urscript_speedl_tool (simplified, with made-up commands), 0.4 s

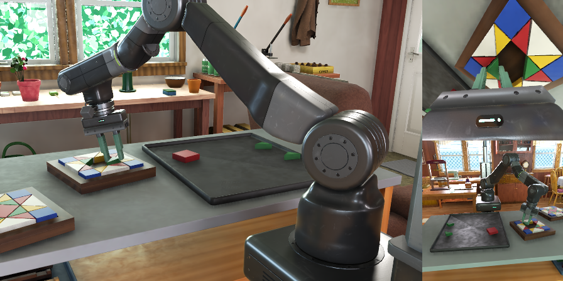R -256 364 1139, 21 98 -2, -98 21 7, 28. Base. Camera 1278, 1 26 96, 100 -2 0

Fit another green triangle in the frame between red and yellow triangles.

speedl(in_tool([0.002, -0.004, 0.011, 0.00, 0.00, 0.00]), a=5)
rq_move(168)
set_base([0.000, 0.000, 0.000])
